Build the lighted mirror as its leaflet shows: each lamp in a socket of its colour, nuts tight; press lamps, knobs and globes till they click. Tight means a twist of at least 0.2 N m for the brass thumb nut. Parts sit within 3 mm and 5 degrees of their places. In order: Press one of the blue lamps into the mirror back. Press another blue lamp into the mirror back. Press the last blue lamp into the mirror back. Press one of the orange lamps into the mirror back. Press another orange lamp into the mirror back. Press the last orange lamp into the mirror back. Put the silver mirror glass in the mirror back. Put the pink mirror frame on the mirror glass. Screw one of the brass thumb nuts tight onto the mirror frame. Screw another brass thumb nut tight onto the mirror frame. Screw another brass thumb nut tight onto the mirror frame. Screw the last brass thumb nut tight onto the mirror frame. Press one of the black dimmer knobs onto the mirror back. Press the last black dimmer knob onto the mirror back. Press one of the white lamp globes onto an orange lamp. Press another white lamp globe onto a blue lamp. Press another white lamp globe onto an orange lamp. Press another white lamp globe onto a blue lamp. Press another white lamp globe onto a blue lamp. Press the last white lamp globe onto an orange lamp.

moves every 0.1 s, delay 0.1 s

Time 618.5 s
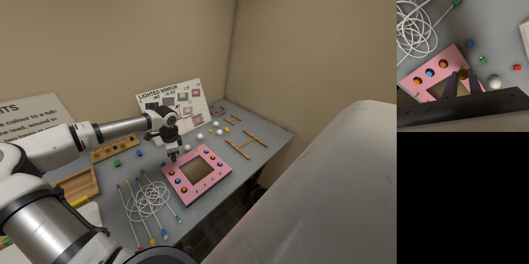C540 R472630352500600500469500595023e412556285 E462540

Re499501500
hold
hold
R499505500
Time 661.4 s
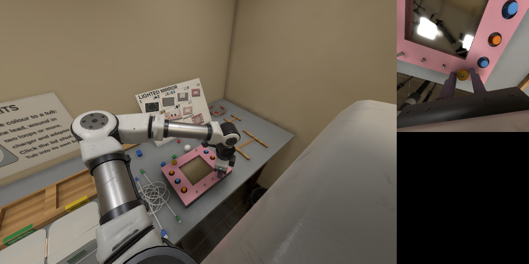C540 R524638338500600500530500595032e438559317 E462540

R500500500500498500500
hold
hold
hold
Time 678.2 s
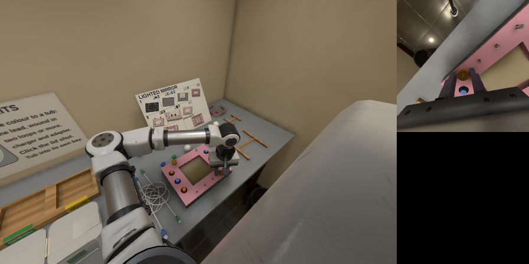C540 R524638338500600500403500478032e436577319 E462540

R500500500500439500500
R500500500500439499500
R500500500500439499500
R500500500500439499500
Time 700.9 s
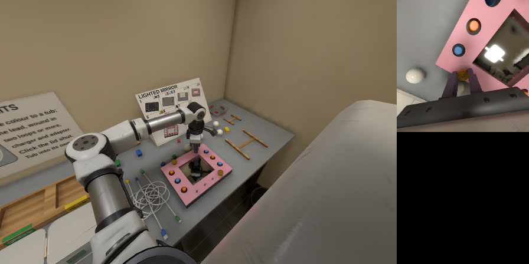C540 R497637372500600500480500402023e429574313 E462540

R501500500500563501500
R501500500500563501500
R501500499500563501500
R501500499499562501500
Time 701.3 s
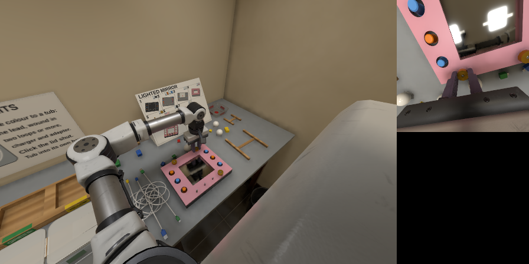C540 R497637373500600501411500455023e429576313 E462540

R501500499499560501500
R501500499500550501500
R500500499500536501515
R500500499500516501509
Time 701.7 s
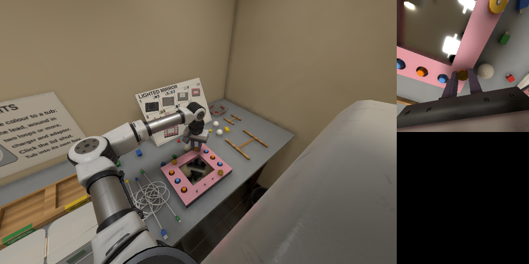C540 R498637373500600500406500535023e429577313 E462540

R500500499500497500500
R500500500500471500500
R500500500500450500500e501500501
R500500500500440500500
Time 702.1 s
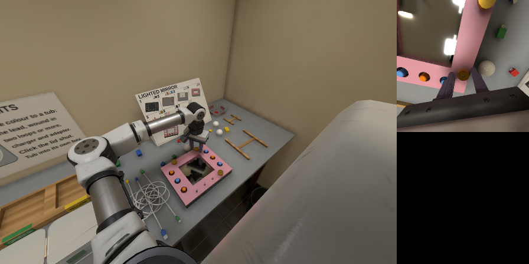C540 R498637372500600501406500533034e429577313 E462540

R500501500500438500500
R500500500500437499500
R500500500500437499500
R499500500500438499500
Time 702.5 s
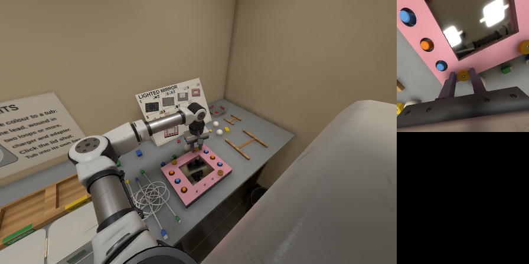C540 R498638372500600500414500449032e429576313 E462540

R500500500500438499500
R500500500500438499500
R500500500500438500500
R500500500500437500500
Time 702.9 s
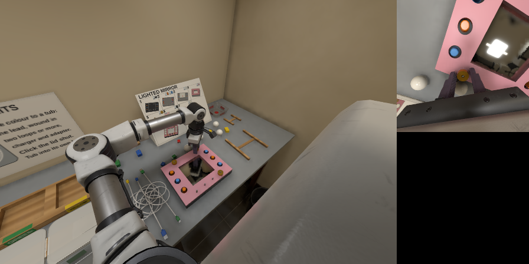C540 R498638372500600500485500401032e429574313 E462540

R500500500500437500500
R500500500500438499500
R500500500501438499500
R500500500501438500500e500495499
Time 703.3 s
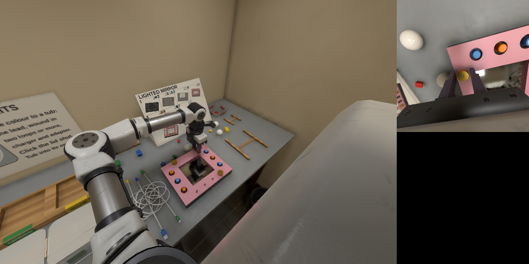C540 R498638372500600500568500426032e430572313 E462540

R500500500500438500500
R500500500500438499500
R500499500500437499500
R500499500500437499500
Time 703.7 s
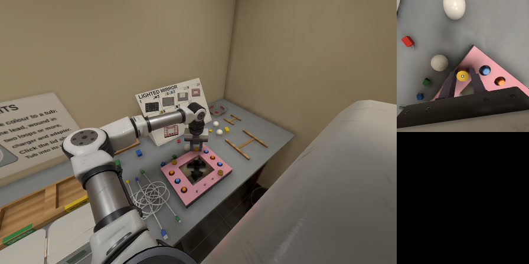C540 R498638372500600500600500506032e430569313 E462540

R500500501500438500500
R500501500500438500500
R500500500500438500500
R500500500500438499500e501493499
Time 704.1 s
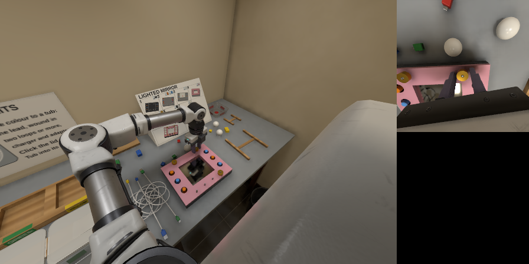C540 R498638372500600500558500581032e431565313 E462540

R500499500500441499485
R500500500500458500500
R500500500500478500500
R500500500500492500500
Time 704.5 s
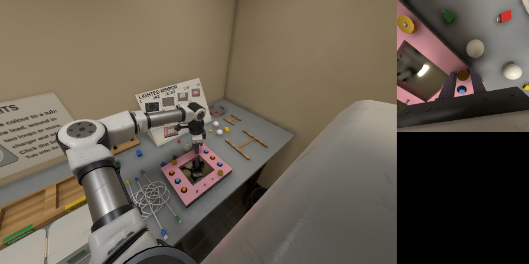C540 R497638372500600500484500599032e432562313 E462540

hold
hold
hold
hold
R500500500500520500490
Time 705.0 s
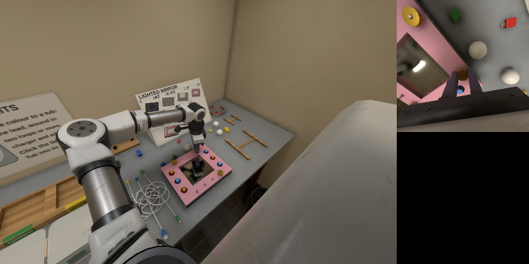C540 R497638372500600500477500597023e432562312 E462540

R500500500500540501500
R500500500500554501500
R500500500500559501500
R500500500500562500500
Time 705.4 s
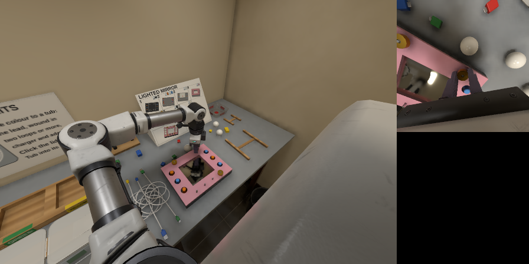C540 R497638372500600500523500597023e431564313 E462540

R500500500500562500500
R500500500500562501500e498512501
R500500500500563501500
R500500500500563501500
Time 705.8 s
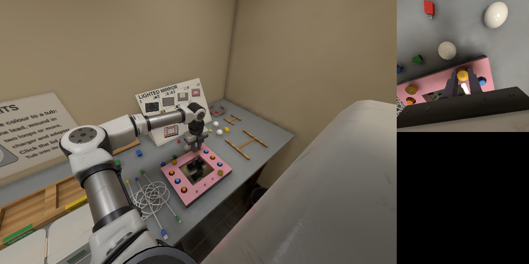C540 R497638372500600500590500544023e430568313 E462540

R500500500500562501500
R500500500500562501500
R501500500500563501500
R501500500500563501500
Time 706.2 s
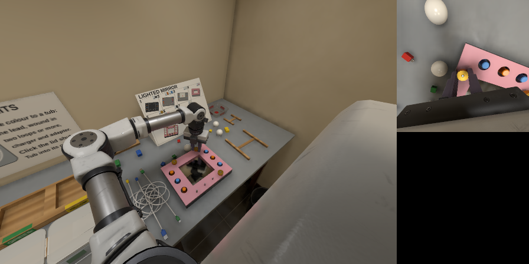C540 R497638372500600500590500457023e429571313 E462540

R501500500500563501500
R501500500500563501500
R501500500500563501500
R501500500500562501500
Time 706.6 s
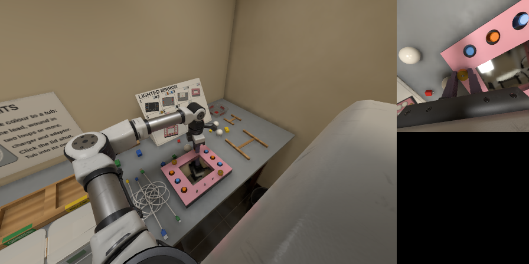C540 R497638372500600500523500403023e429573313 E462540

R501500500500562501500
R501500500500563501500
R501500500500563501500
R501500500499563500500e500508501
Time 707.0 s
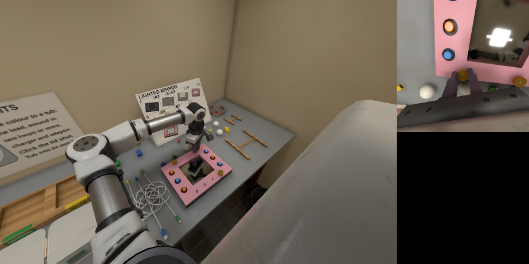C540 R497638372500600501439500421023e429575313 E462540

R501500500499563501500
R501500500500563501500
R501500500500560501500
R500500500500550501500
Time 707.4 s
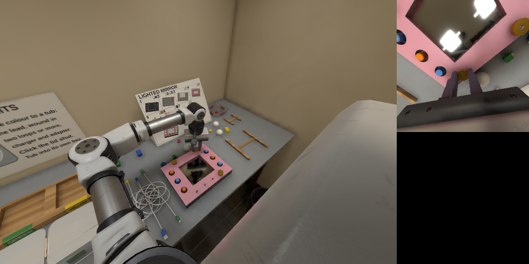C540 R497638373500600500400500498023e429578313 E462540

R500500500500536501515
R500500500500516500509
R500500500500497500500
R500500500500471500500
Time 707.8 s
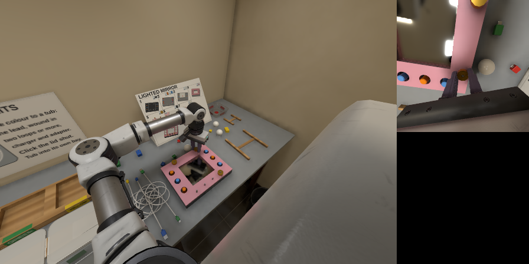C540 R497638373500600500413500549023e429578313 E462540

R500500500500450500500
R500500500500440500500
R500500500500438500500
R500500500500437500500e500499500
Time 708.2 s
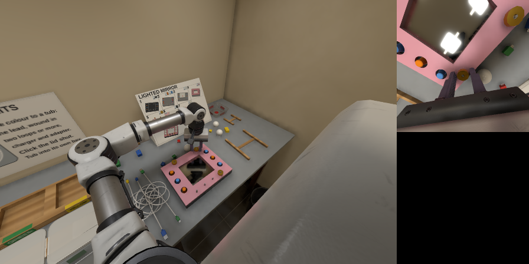C540 R497638373500600500400500492032e429577313 E462540

R500500500500437499500
R500500500500438499500
R500500500500438500500
R501500500500438500500
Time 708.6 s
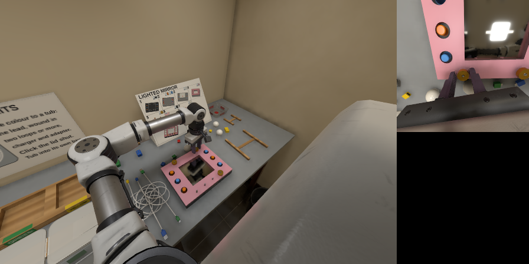C540 R497638373500600500444500417032e429576313 E462540

R500500500501438499500
R499500500501437499500
R499500499500437500500
R501500500500438500500
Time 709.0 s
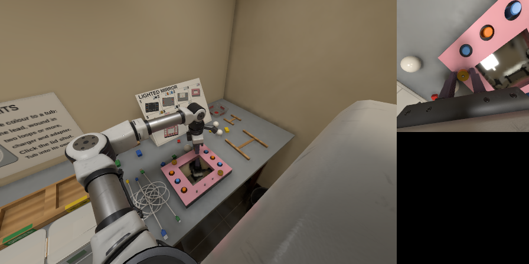C540 R497638373500600501529500404032e429574313 E462540

R501500500500438499500
R500500500501438499500
R499500500500438500500
R500500500500438500500e501496500
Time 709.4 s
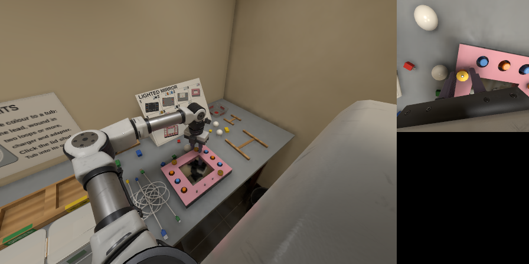C540 R498638372500600500593500462032e430571313 E462540

R500500500500437499500
R500500500501437499500
R500499500500438500500
R500500500500438500500
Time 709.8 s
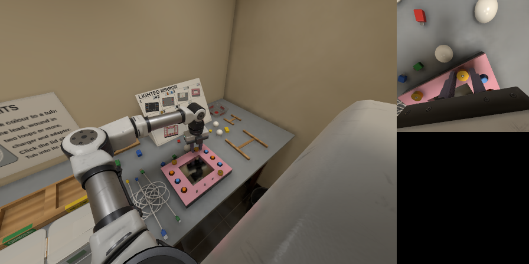C540 R497638372500600500587500549032e430569313 E462540

R500500500500438499500
R500500500500438499500
R500500500500441500485
R500500500500458500500
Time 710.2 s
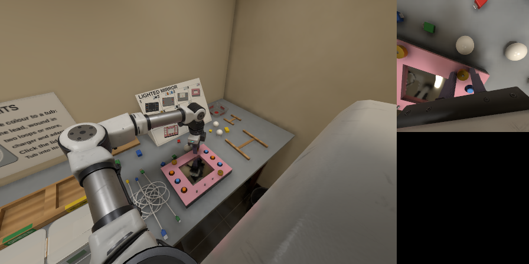C540 R497638372500600500518500598032e431565313 E462540

R500499500500478500500
R500500500500492500500
hold
hold
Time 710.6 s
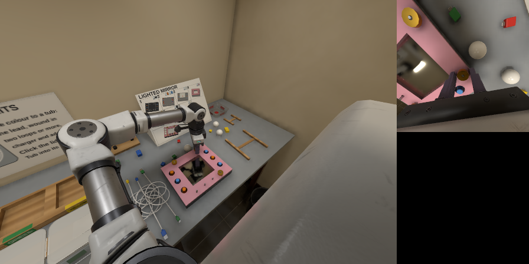C540 R497638372500600500477500597032e432562313 E462540

hold
hold
hold
R500500500500520500500
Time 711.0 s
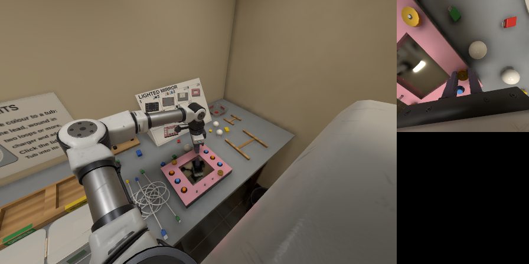C540 R497638372500600500477500597023e432562313 E462540

R500500500500540500490
R500500500500554500500
R500500500500559501500
R500500500500562501500
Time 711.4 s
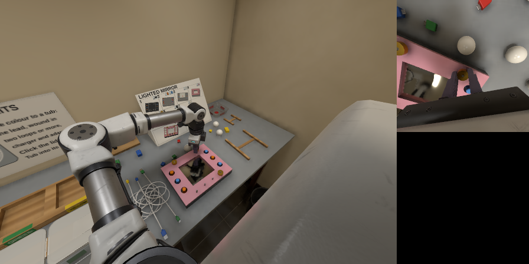C540 R498638372500600500534500594023e431565313 E462540

R500500500500562501500e498511501
R500500500500562500500
R500500500500562500500
R500500500500563501500
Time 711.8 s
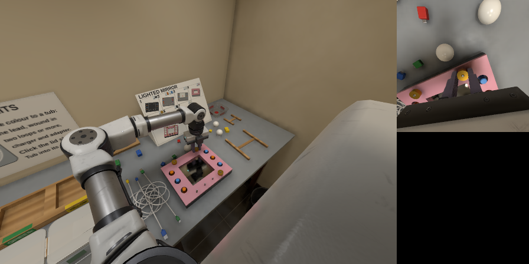C540 R497638372500600500594500533023e430569313 E462540

R500500500500563501500
R500500500500563501500
R501500500500562501500
R501500500500562501500
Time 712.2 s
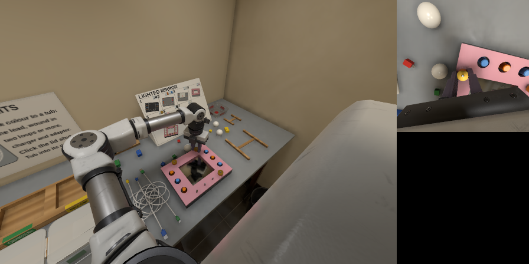C540 R497638372500600500585500447023e429571313 E462540

R501500500500563501500
R501500500500563501500
R501500500500563501500
R501500500500563501500e500507501
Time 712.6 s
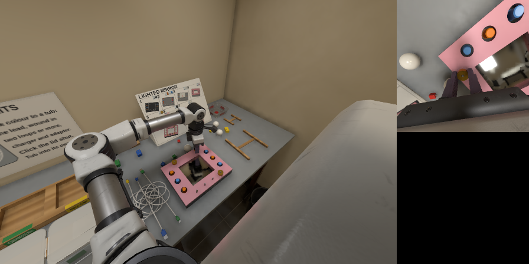C540 R497638372500600500512500401023e429573313 E462540

R501500500500563501500
R501500500500563501500
R501500500500562501500
R501500500500562501500
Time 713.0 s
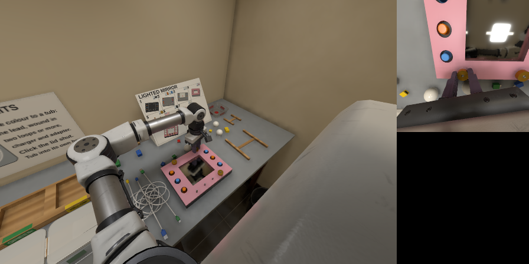C540 R497638373500600501430500429023e429576313 E462540

R501500499499563501500
R501500499499563501500
R501500499499561501500
R500500499500550501500
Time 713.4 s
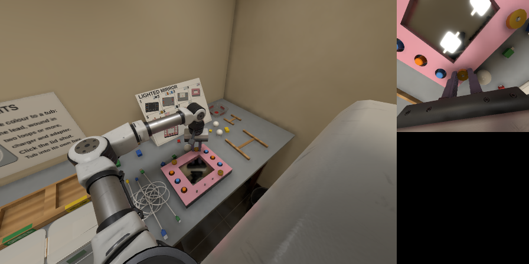C540 R497638373500600500400500509023e429577313 E462540

R500500499500536501515
R500500499500516501509
R500500500500497500500e502503502
R500500500500471500500e501501501
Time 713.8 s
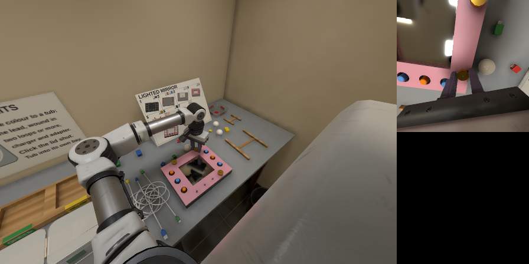C540 R497638372500600500412500548034e429578313 E462540

R500501500500451500500
R500500500500441500500
R500500500500439500500
R500500500500438499500
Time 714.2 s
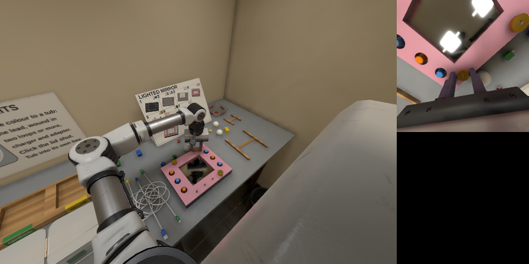C540 R498638373500600500402500482032e429577313 E462540

R500500500500439499500
R500500500500439499500
R500500500500439500500
R500500500500439500500e500499500
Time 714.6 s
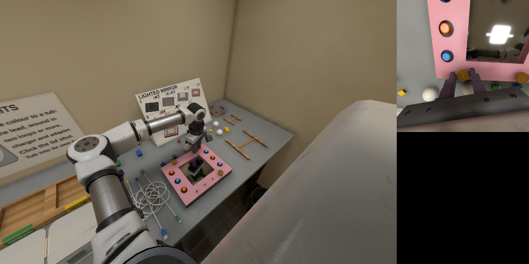C540 R498638373500600500451500413032e429576313 E462540

R500500500500439500500
R500500500501438499500
R500500500501438499500
R500500500500439499500
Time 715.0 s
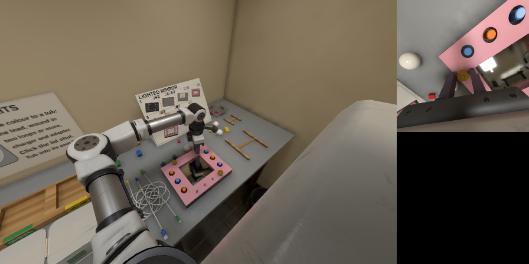C540 R498639372500600500535500406032e429575313 E462540

R500500500500439500500
R500500500500439500500
R500499500500439499500
R500500500500439499500
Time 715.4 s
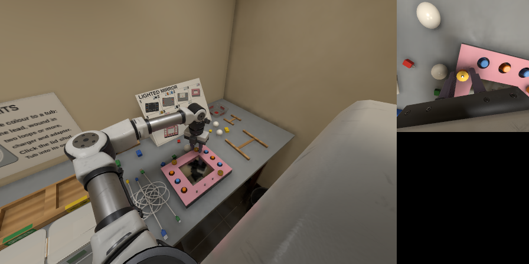C540 R498639372500600500594500467032e430572313 E462540

R500500500500439500500
R500500500500439500500
R500499500501439500500
R500500500501438500500
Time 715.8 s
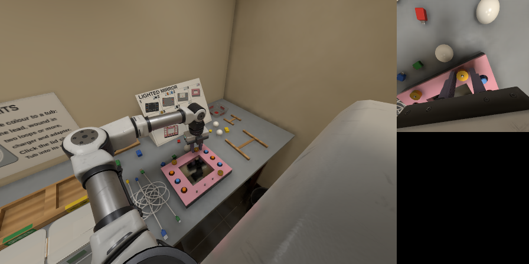C540 R498638372500600500586500551032e430569313 E462540

R500500500500438499500
R500500500500439499500
R500500500500443499485
R500500500500459500500e501497500
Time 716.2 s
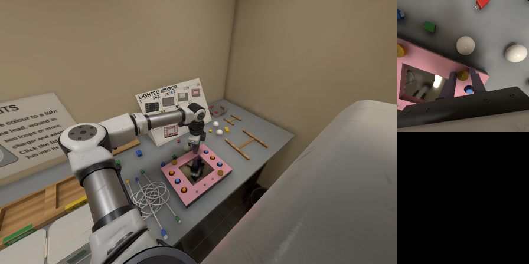C540 R498638372500600500516500599032e431565313 E462540

R500500500500478500500
R500500500500492500500
hold
hold
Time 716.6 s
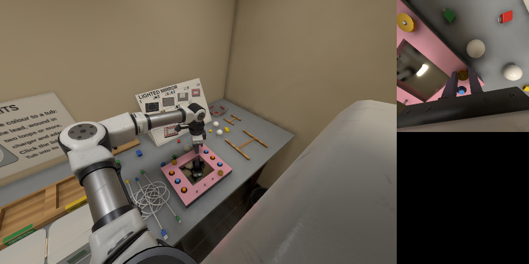C540 R498638372500600500487500599024e431564313 E462540

hold
R500500500500500500490
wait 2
R500500500500517500500
R500500500500535500500
R500500500500549500500
R500500500500556501500
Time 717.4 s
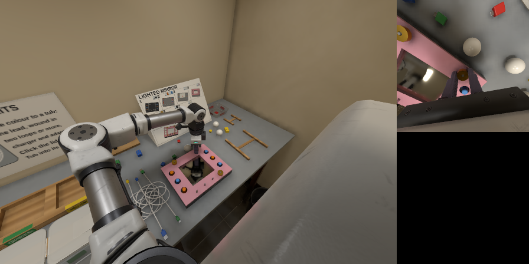C540 R498638372500600500510500600024e431565313 E462540

R500500500500560501500
R500500500500560501500
R500500500500560500500
R500500500500561500500
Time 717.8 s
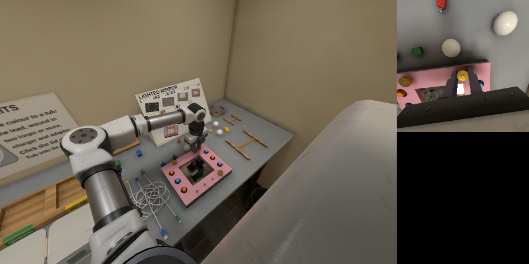C540 R497638372500600500580500560024e430568313 E462540

R500500500500561501500
R500500500500561501500e499510501
R500500500500561501500
R501500500499561500500
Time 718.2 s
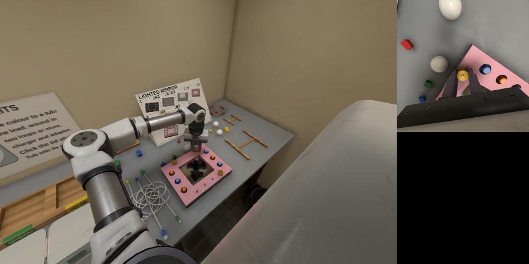C540 R497638372500600501598500478024e429571313 E462540

R501500500499560501500
R501500500500560501500
R501500500500561500500
R501500500500561500500
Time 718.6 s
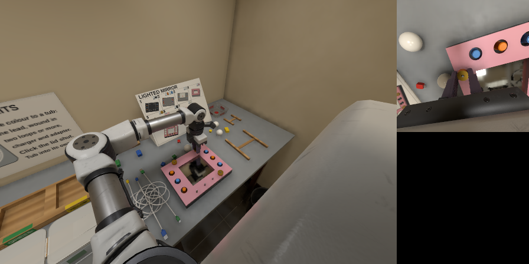C540 R497638372500600500547500412023e429574313 E462540

R501500500500561500500
R501500500500560501500
R501500500500554501500
R501500500500545501500
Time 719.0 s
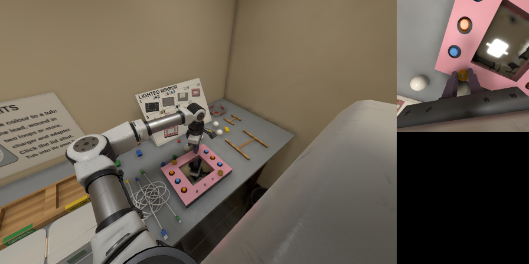C540 R497638372500600501464501407023e429575313 E462540

R500500500500486500500
R499500500500470499490
R500500500500482499490
R500500500500499500490
